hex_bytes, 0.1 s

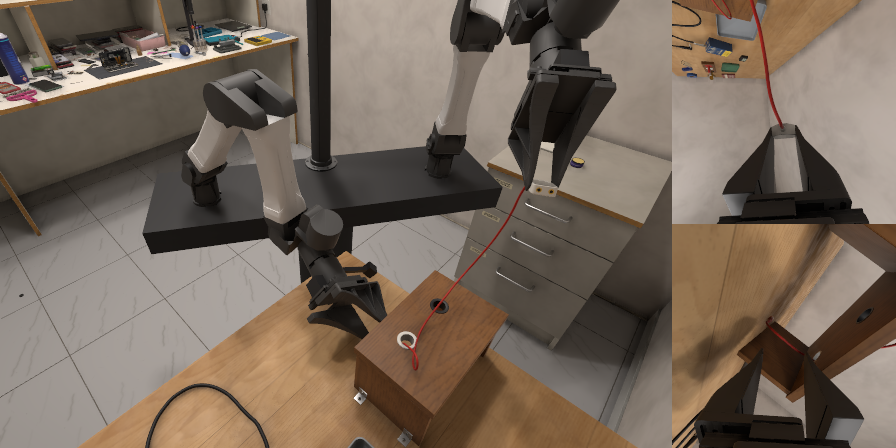R 78 561 379, 46 27 -85, 54 -84 2, 49. L 244 244 367, -24 38 -90, 97 0 -26, 25. Camera 622, 1 65 76, 100 -1 0

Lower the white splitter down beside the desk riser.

8297EB8408208157F258E800801800800800800AF2
